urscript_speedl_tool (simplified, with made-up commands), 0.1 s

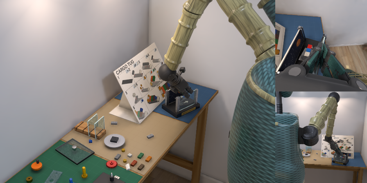R 262 1000 1647, 53 74 41, 61 1 -79, 2. Base. Camera 1116, 0 52 86, 100 0 0

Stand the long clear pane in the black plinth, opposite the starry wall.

speedl(in_tool([0.000, 0.000, 0.000, 0.00, 0.00, 0.00]), a=5)
rq_move(255)
set_base([0.000, 0.000, 0.00])
